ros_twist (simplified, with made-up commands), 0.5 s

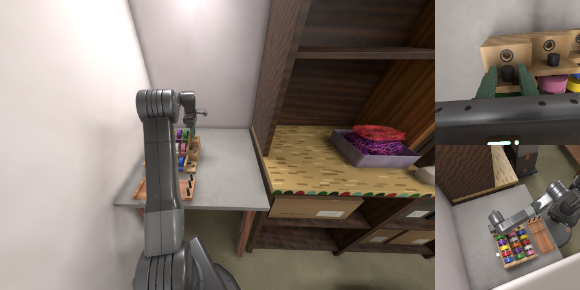R 619 -353 128, 0 0 -100, -81 58 0, 32. Base. Camera -96 -51 619, 66 -45 -60, -56 -83 0

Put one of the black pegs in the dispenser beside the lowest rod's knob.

twist: {linear: {x: -0.031, y: 0.019, z: 0.057}, angular: {x: 0.00, y: 0.00, z: 0.00}}
gripper: {position: 0.032}
cmd_vel: {linear: {x: 0.000, y: 0.000}, angular: {z: 0.000}}
